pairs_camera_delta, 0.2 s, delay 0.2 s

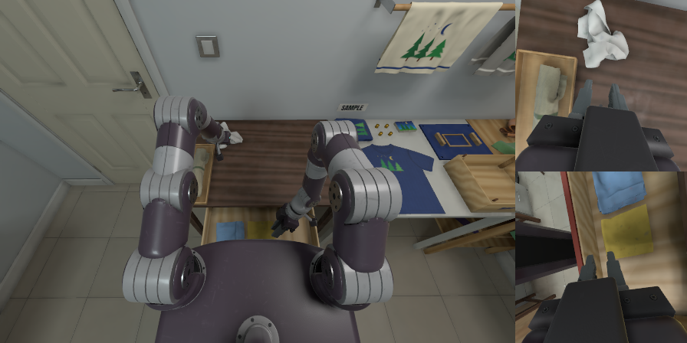R 72 240 818, -47 70 54, 0 -61 79, 22. L -161 -138 950, 2 4 100, 100 3 -2, 32. Base. Head 0 57. Camera 1631, 0 -54 -84

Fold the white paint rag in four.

R: position x=+0 y=+0 z=+0 rotation rx=+0.1 ry=+0.0 rz=-0.1 | L: position x=-4 y=-3 z=+15 rotation rx=+0.9 ry=-0.3 rz=-0.4 | base forward=+0 left=+0 turn_left=+0.0
